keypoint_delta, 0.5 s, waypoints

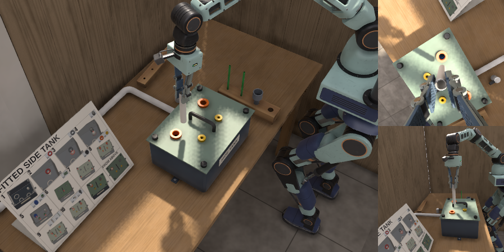R -29 987 929, -6 100 -6, -64 1 77, 20. Base. Camera 1324, -1 78 63, 100 1 0

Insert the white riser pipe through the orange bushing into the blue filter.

R475527486481500515509500486 B500500500
